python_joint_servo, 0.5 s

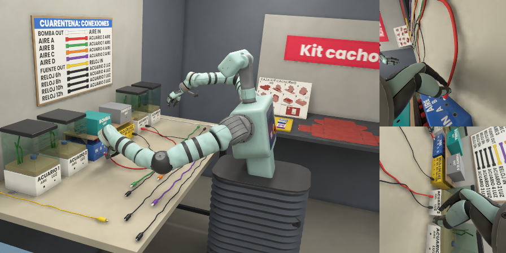R joints 97 93 -75 114 95 -58 15, 569 -300 992, 30 -30 -91, 71 71 0, 9, tips 13 24 104, 13 54 105, 6 36 62. L joints 61 47 -25 69 119 -85 -96, 668 220 847, 67 -21 -71, 46 87 17, 0, tips 13 -32 105, 13 -48 106, 5 -37 55. Torso joints 164. Base. Camera -142 1554 1501, 29 -91 -30, -94 -32 7
right.servo_j([1.686, 1.619, -1.302, 1.994, 1.666, -1.021, 0.266])
right.gripper.move(0.009)
right.move_thumb(0.013, 0.024, 0.104)
right.move_index(0.013, 0.054, 0.105)
right.move_middle(0.006, 0.036, 0.062)
left.servo_j([1.057, 0.822, -0.444, 1.208, 2.078, -1.478, -1.674])
left.gripper.move(0.000)
left.move_thumb(0.013, -0.032, 0.105)
left.move_index(0.013, -0.048, 0.106)
left.move_middle(0.005, -0.037, 0.055)
torso.move(0.164)
base.move(0.000, 0.000, 0.000)

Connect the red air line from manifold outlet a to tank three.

right.move_thumb(0.012, 0.023, 0.105)
right.move_middle(0.005, 0.037, 0.062)
left.servo_j([1.062, 0.817, -0.445, 1.199, 2.077, -1.483, -1.687])
left.move_thumb(0.014, -0.040, 0.103)
left.move_index(0.014, -0.040, 0.104)
